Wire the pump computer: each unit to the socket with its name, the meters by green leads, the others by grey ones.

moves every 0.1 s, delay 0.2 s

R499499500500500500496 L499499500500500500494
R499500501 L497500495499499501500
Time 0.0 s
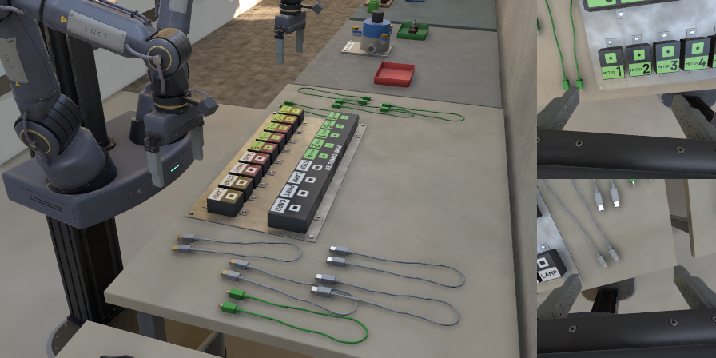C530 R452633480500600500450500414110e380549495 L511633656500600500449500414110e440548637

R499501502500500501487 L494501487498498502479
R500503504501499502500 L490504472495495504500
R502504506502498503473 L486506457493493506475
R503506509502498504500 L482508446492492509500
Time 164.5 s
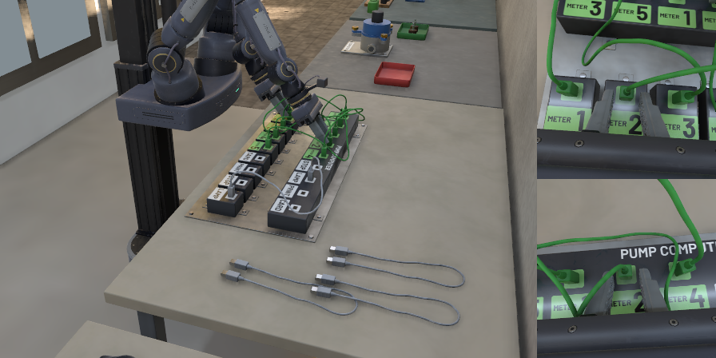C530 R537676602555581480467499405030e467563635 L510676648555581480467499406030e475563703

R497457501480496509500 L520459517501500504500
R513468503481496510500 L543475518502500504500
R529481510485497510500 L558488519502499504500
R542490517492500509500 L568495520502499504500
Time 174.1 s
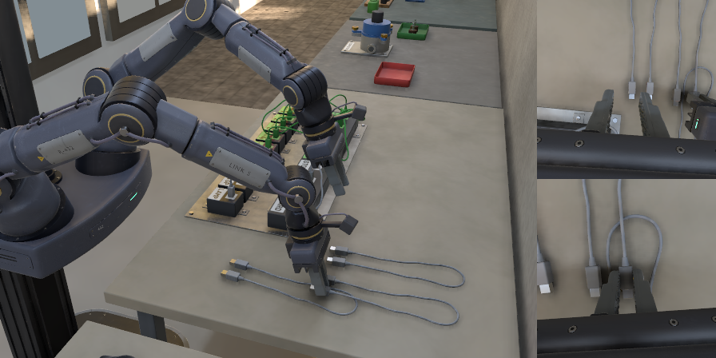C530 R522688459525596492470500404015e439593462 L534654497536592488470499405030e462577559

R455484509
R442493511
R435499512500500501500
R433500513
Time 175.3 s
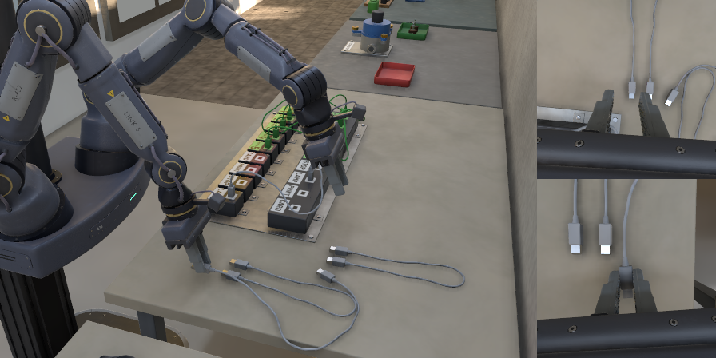C530 R461685470525596492470500404015e410558471 L534654497536592488470499405030e462577559

R495507501
hold
hold
hold
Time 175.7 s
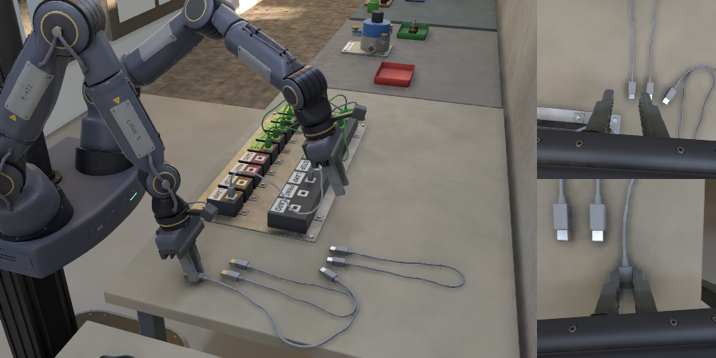C530 R458690470525597492470500405015e414560476 L534654497536592488470499405030e462577559

hold
R499500500501500501500
R501502500503500508500
R504503498505500517500
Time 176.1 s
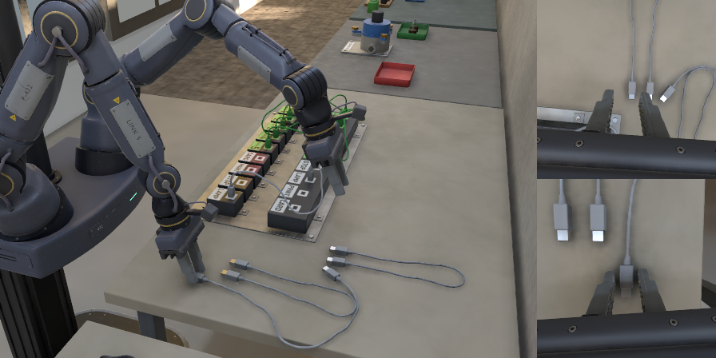C530 R458690470525597492470500404027e414560476 L534654497536592488470499405030e462577559

R505503497508500527500
R503501499511500533500
R500499501512500536500
R497497502512500536500
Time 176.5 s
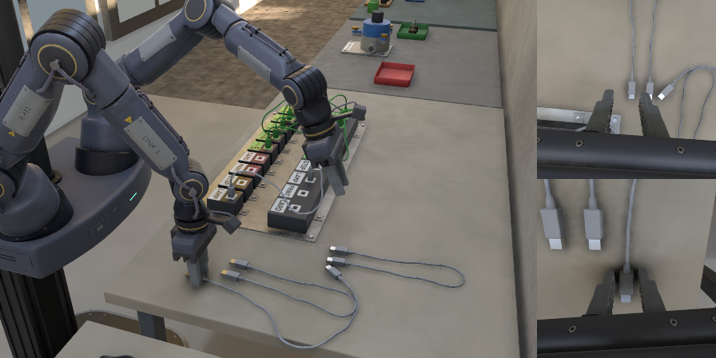C530 R460691469497600500470499405027e417566460 L534654497536592488470499405030e462577559

R496496502512500536500
R497496501511500535500
R497497501510500531500
R497498501507500524500
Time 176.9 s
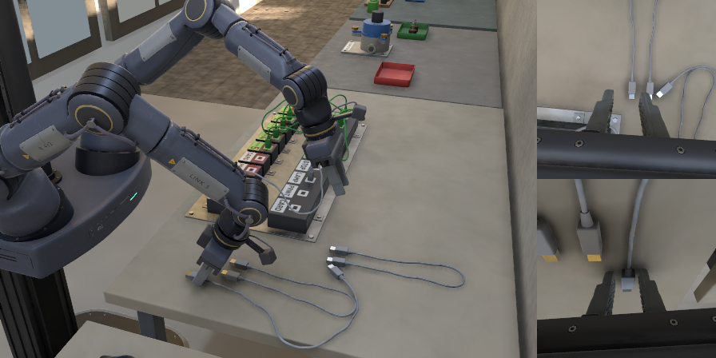C530 R460690470454588515470500405027e430584452 L534654497536592488470499405030e462577559

R497499500504500514500
R497499500
hold
hold
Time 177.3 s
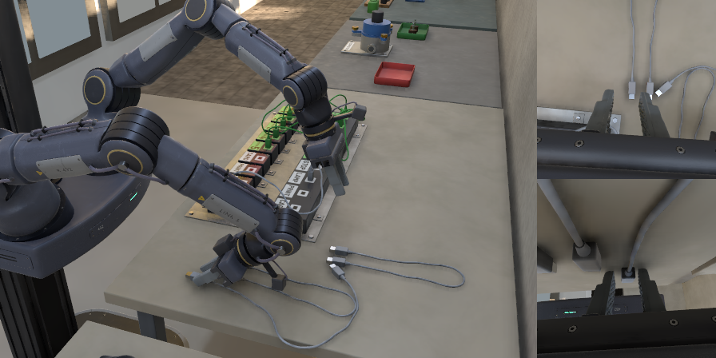C530 R459689470427564523470501405027e440603453 L534654497536592488470499405030e462577559

hold
hold
hold
R497500501500506500500
R494501501500511500473
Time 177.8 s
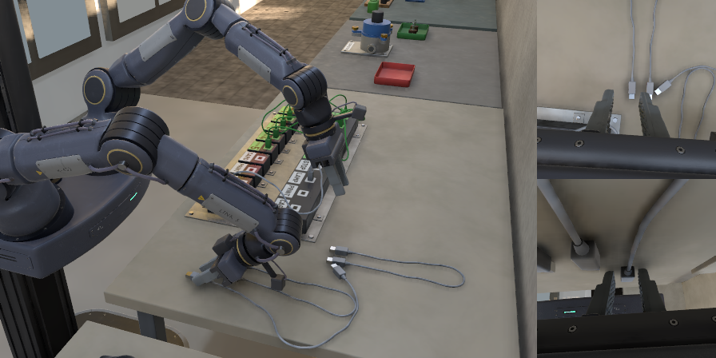C530 R459689470427564523470500405027e440603453 L534654497536592488470499405030e462577559

R494501500500509500500
R497500500500504500500
hold
hold
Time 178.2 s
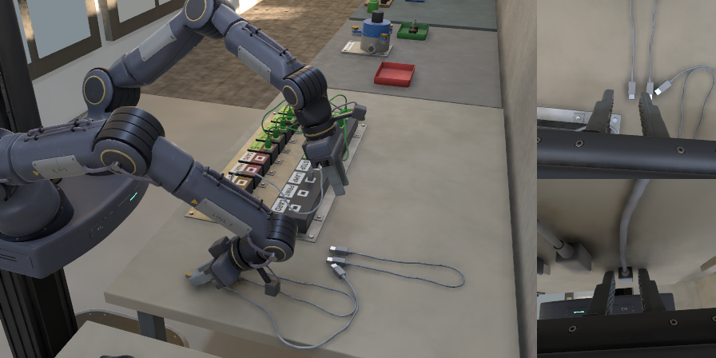C530 R458690470430564530461500408027e438602450 L534654497536592488470499405030e462577559

hold
R500498500
R501491498499500498500 L499501499500501500500
R503482495498500496500 L499504496500504501500
R508470488496500491500 L498513487501512502500
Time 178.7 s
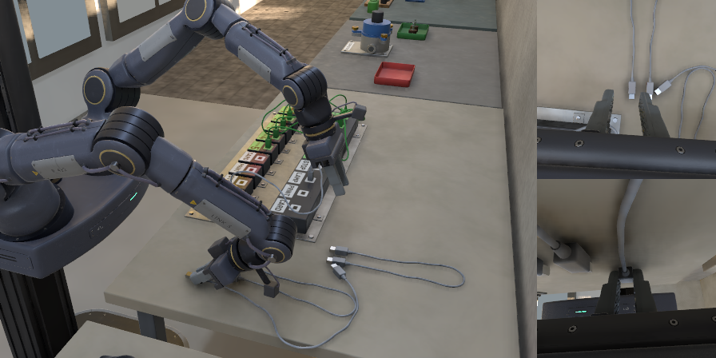C530 R458690470430564531460500409015e438602450 L534654497536592488470499405030e462577559

R513460482494500487500 L498524477502521502500
R519457474492500484500 L497534468501529502500
R523460468491500482500 L497539463500534502500
R528468461492500481500 L498539461499535500500
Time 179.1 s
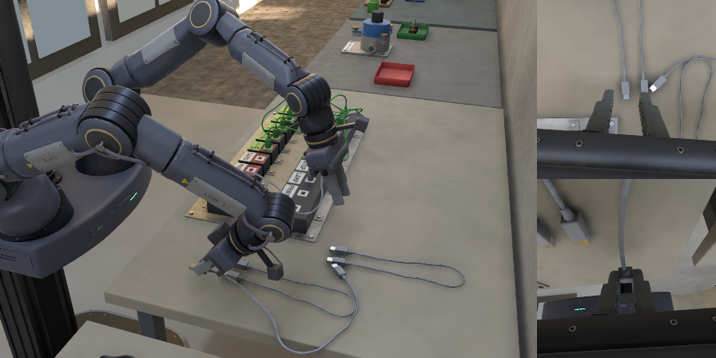C530 R461679465438574528459500409015e433590449 L534659491532593484455500411030e465582557

R531473456492499481500 L498538463497534497500
R533477452491500482500 L498529471497527497500
R533477453491500482500 L499518482497517497500
R532478455491500482500 L499507492498508498500
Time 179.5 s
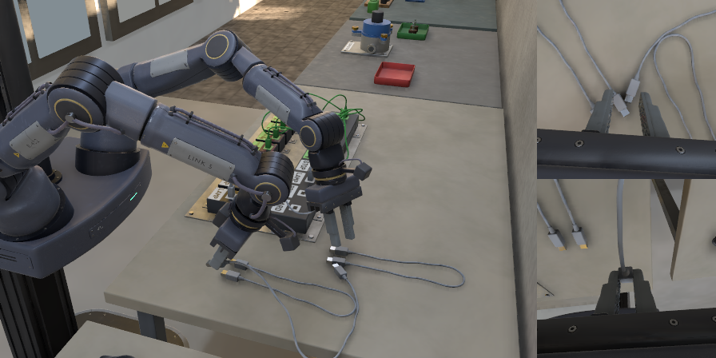C530 R473665450460590518460501408015e425580447 L533675476520593470418499442030e472601551

R530480459492500483500
R523484468494500487500
R515489479496500491500 L498499500500500500500
R507494490
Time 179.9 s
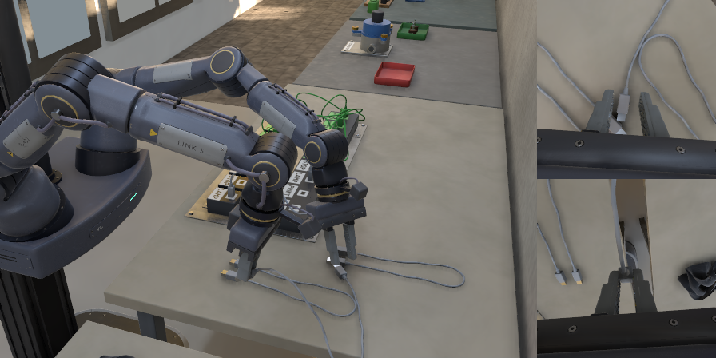C530 R487656431484598507460500408015e422578445 L534680471517592465410500456030e474607549

L499499501
hold
hold
hold
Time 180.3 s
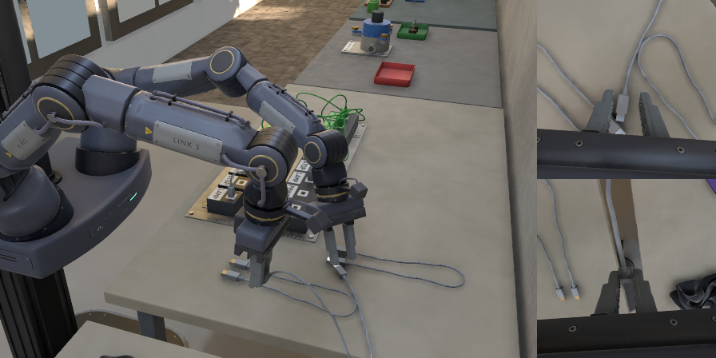C530 R491653425492600504460500408015e422578444 L533680471517592465410500456030e474607549

hold
R499500502
L498499501
R499499502
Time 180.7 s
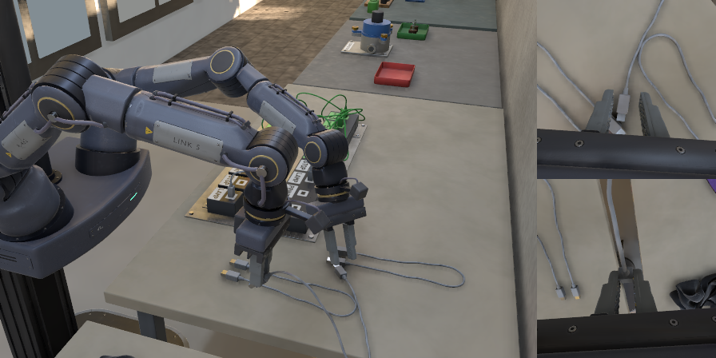C530 R491653425492600504460500408015e422578444 L534680471517592465410500456030e474607549

hold
hold
hold
L498506504496503498493
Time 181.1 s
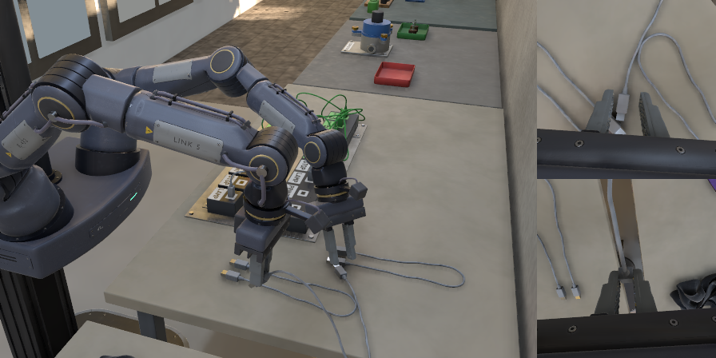C530 R491653425492600504460500408015e422578444 L533680471517592465410500456030e474607549

L497513507493506497500
L497517509492507497500
L497517506493506497500
L497514503
L498510501
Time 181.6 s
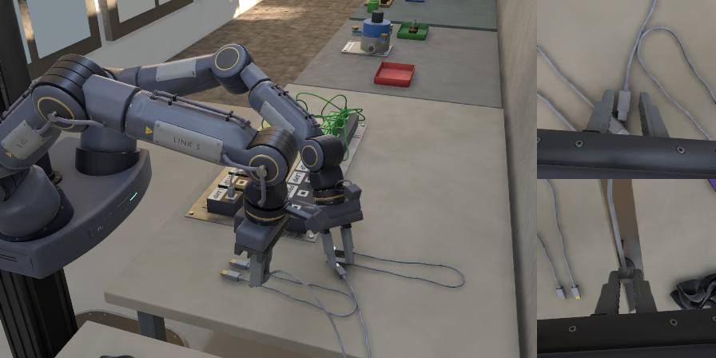C530 R491653425492600504460500408015e422578444 L533685473518589457408500462024e476608556

L499505501
L500502501500500500477
hold
hold
